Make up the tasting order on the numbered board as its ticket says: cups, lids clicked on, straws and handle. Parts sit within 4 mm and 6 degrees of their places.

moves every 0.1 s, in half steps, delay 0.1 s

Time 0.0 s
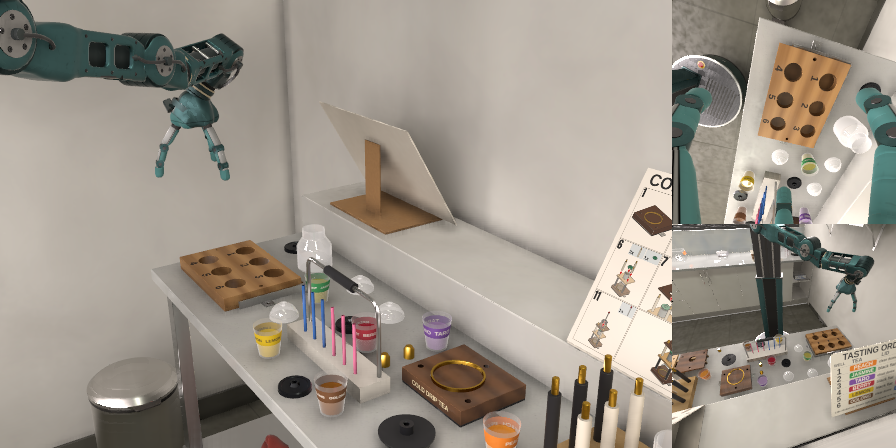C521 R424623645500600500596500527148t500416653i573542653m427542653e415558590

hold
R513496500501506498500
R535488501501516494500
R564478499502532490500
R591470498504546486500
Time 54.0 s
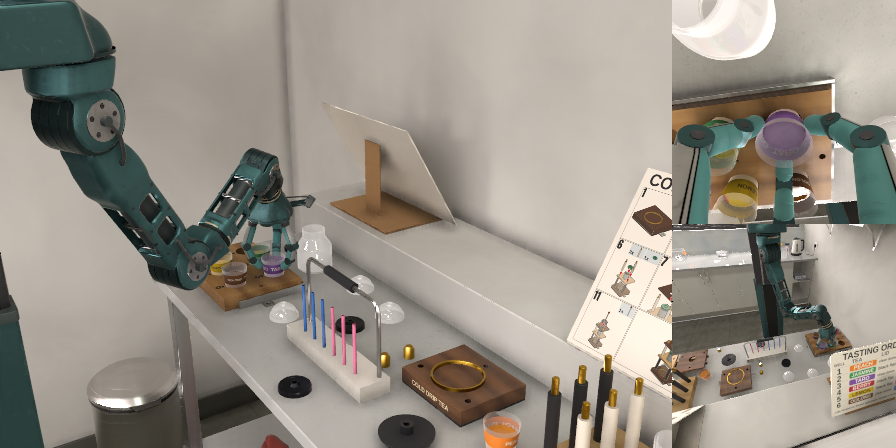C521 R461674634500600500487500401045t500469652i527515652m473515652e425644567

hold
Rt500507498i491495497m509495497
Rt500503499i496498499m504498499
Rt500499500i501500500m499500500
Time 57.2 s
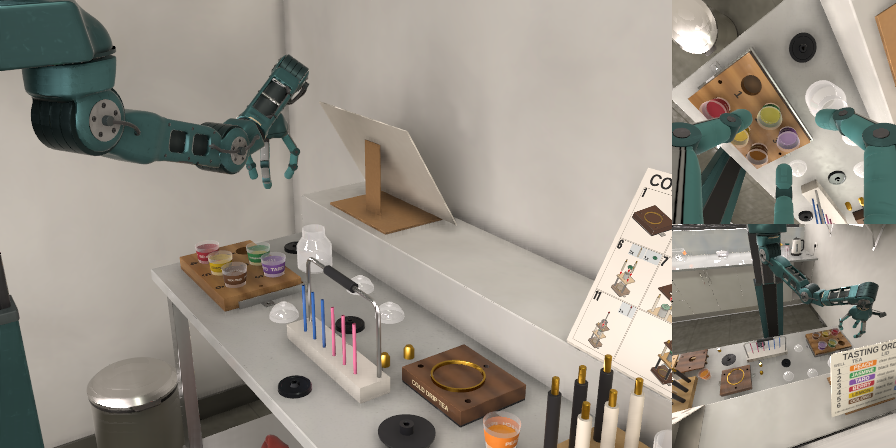C521 R460634664500600499587499450072t500456652i538522652m462522652e443598602

R499484517502484501500
hold
hold
hold
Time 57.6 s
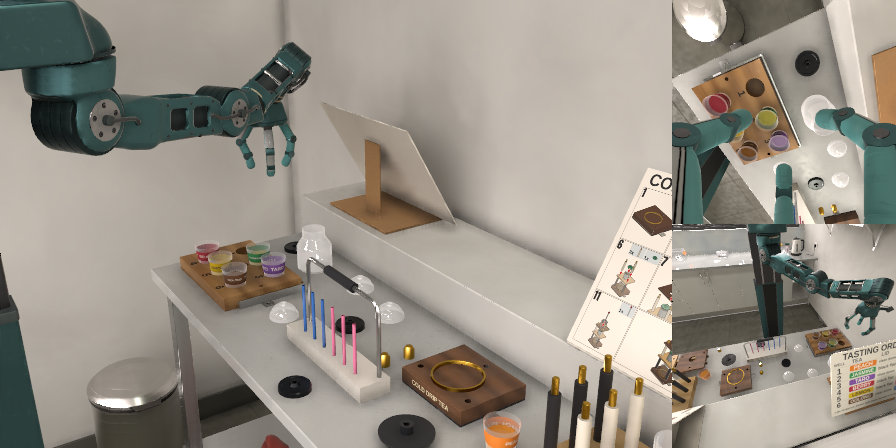C521 R459630668500600500593500463072t500456652i538522652m462522652e444585605

hold
hold
B499500500
B496500500
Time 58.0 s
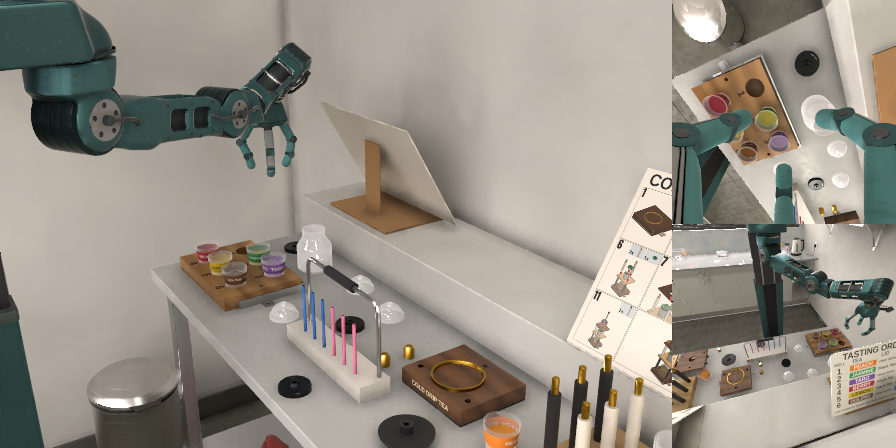C521 R459630668500600500593500463072t500456652i538522652m462522652e444585605

B495500500
B495500497
B490500488
B481500473
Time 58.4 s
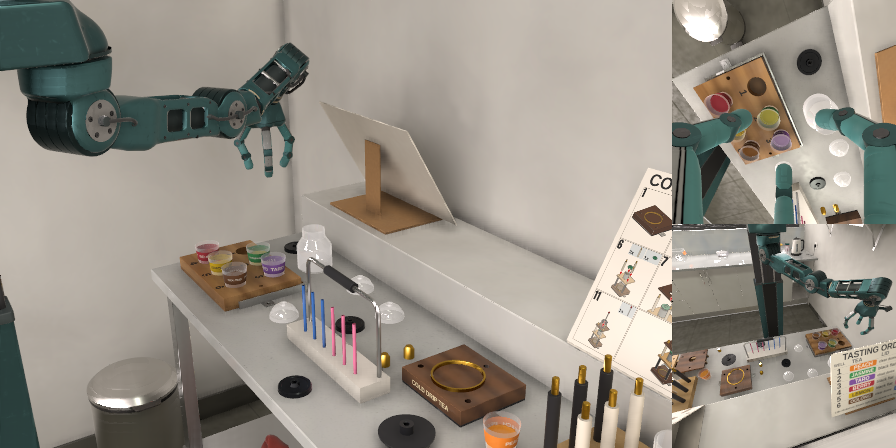C521 R458630667500600500593500463072t500456652i538522652m462522652e442585604

R502498496 B471501460
B462502448
R496494494 B454502440
B449503434
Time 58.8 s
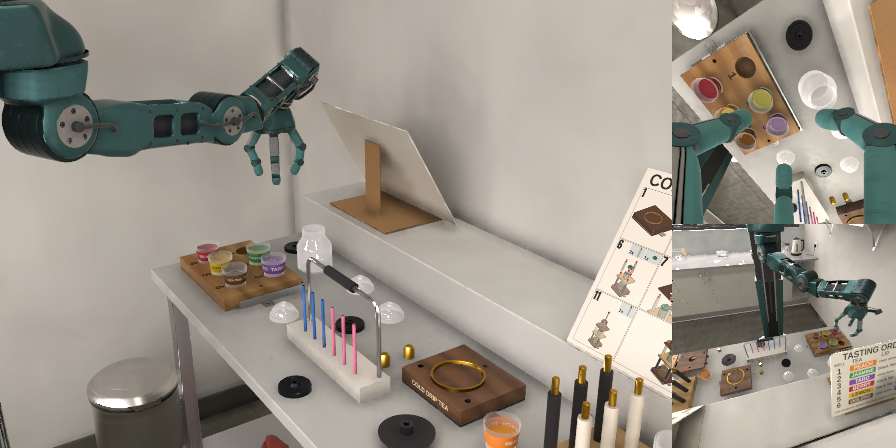C521 R465631652500600500588500452072t500456652i538522652m462522652e441585591

B446503428
R500500500 B445504427
B447504429
R500500500500502500500 B451503434
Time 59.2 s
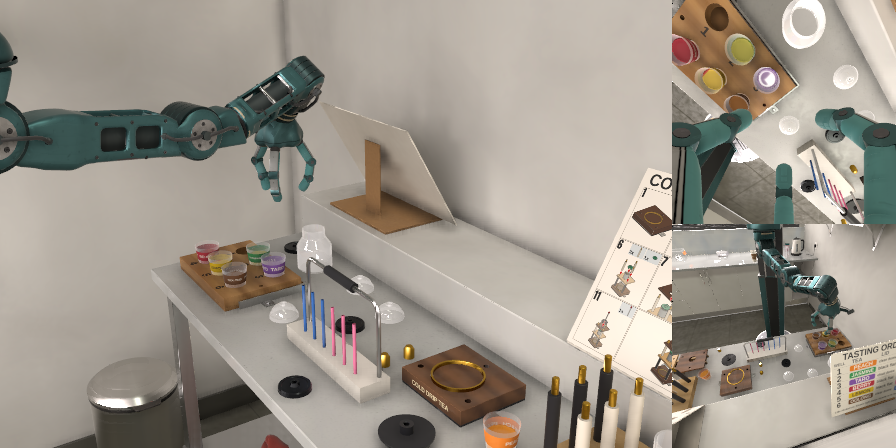C521 R469630622500600500576500435072t500456652i538522652m462522652e434585568

B456503441
B462502450
R503502503 B471501462
B481501476
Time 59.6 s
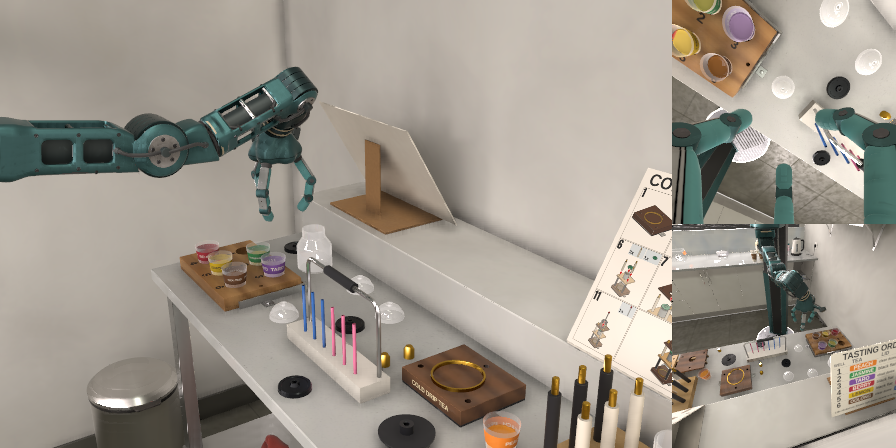C521 R468630596500600500561500421072t500456652i538522652m462522652e424586549

B491501487
R505504504 B503500492
B515500485
R507504499 B525500471
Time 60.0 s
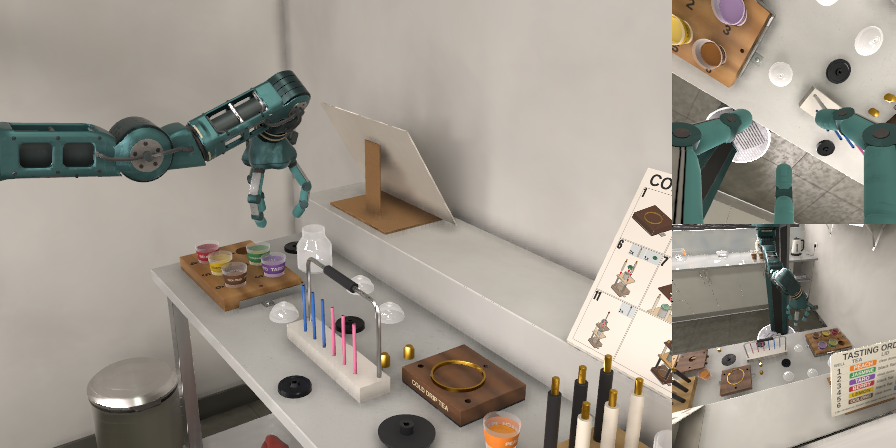C521 R467630590500600500558500418072t500456652i538522652m462522652e421585545

B535499457
B545498446
R505500494 B553497439
B559496434
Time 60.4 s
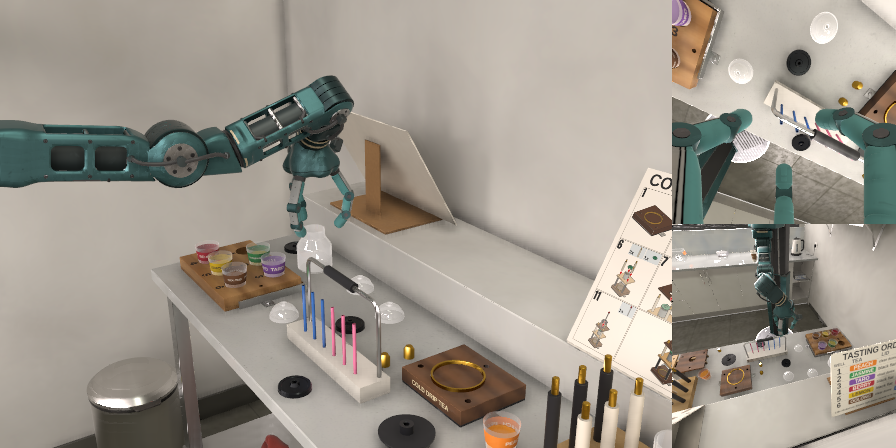C521 R486630577501600500550500414072t500456652i538522652m462522652e439585533

B563496429
B566495428
B566495427
B564495430
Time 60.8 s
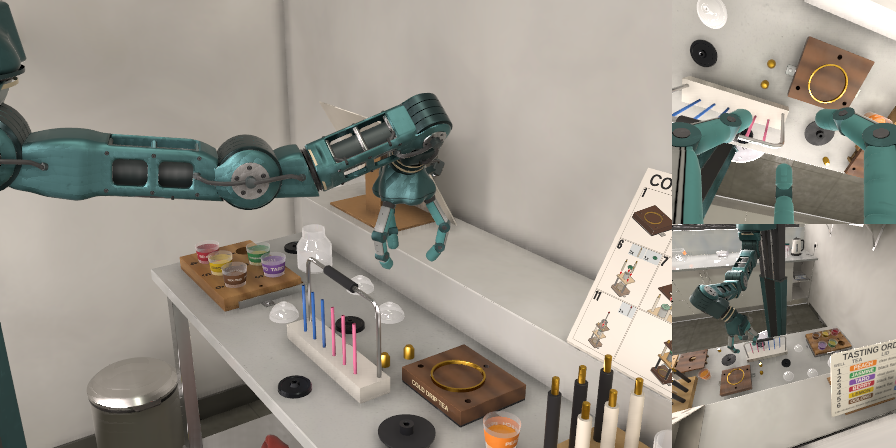C521 R528630534500600500529500404072t500456652i538522652m462522652e469585506

B560496435
B555496442
B547497450
B538498460
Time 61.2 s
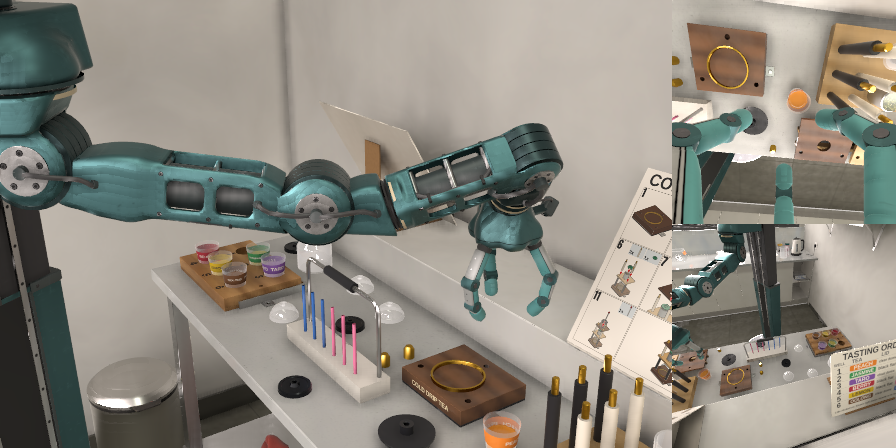C521 R556630488500600500509500400072t500456652i538522652m462522652e492585473

B528498471
R495496506 B518499482
R494498508498498499500
R496498509
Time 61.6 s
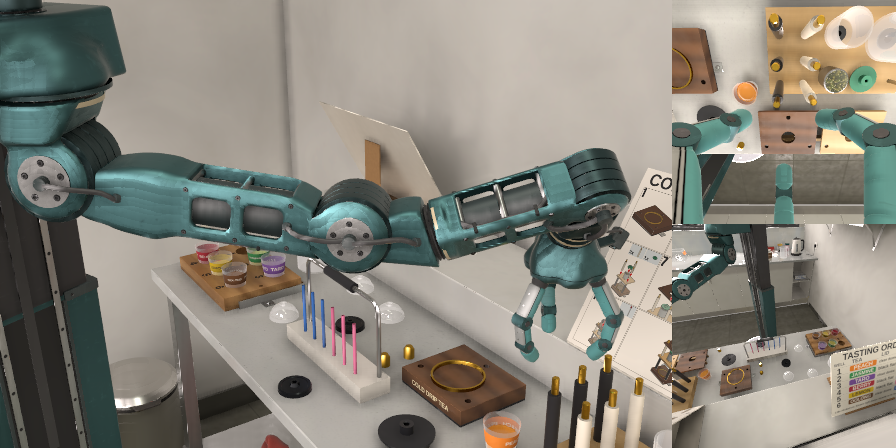C521 R566630464500600501499501400072t500456652i538522652m462522652e501585456

hold
hold
hold
R502502501 B500500500
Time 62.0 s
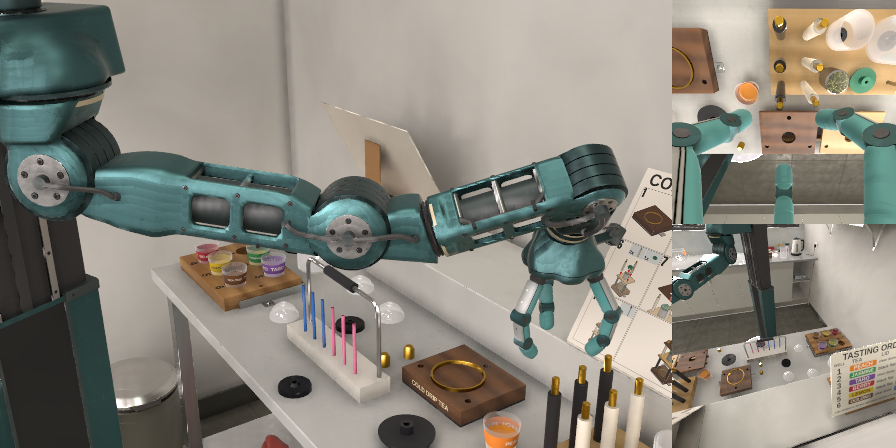C521 R565630466500600499501499400072t500456652i538522652m462522652e501585456

R497508521502494496500
R488518545502488490500
R473540567502486490500
R462560573503488495500
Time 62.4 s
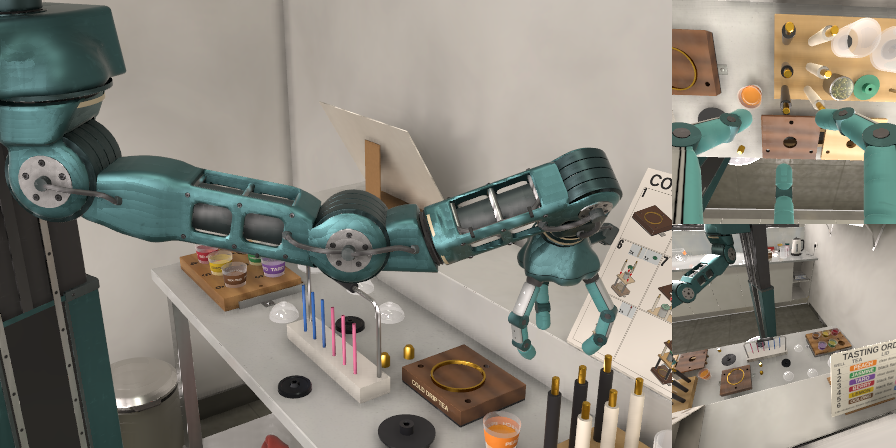C521 R565632470504600501505501400072t500456652i538522652m462522652e500592459

R459582556499492502500
R463596533498494510500
R473606516498496510500
R485604504499498506500
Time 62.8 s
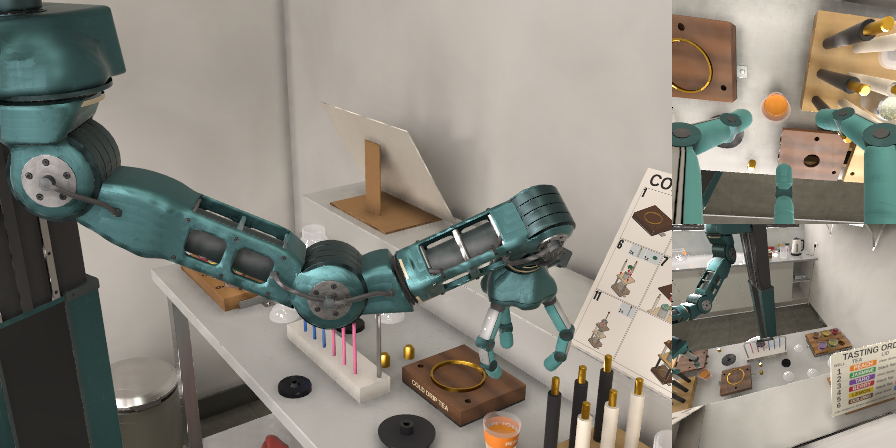C521 R556649482503600501512500401072t500456652i538522652m462522652e493609466

R492582498
R495556496500498500500
R498528499
hold
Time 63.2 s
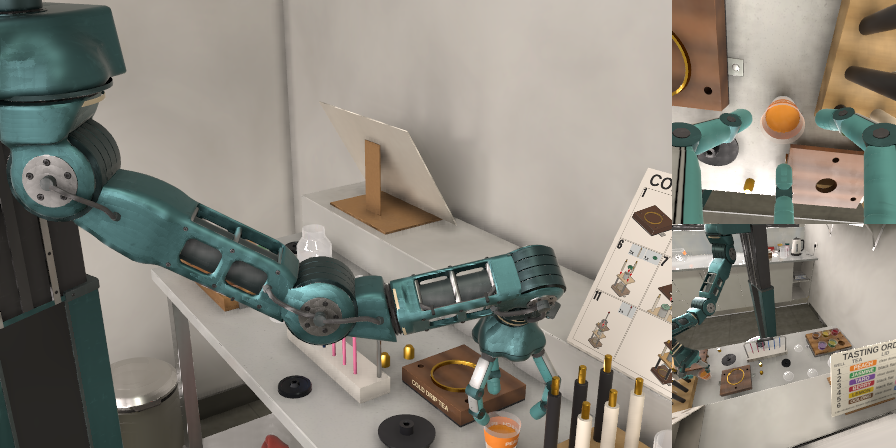C521 R554667483500600500514500401072t500456652i538522652m462522652e490614466

hold
hold
R498514499
R497530501
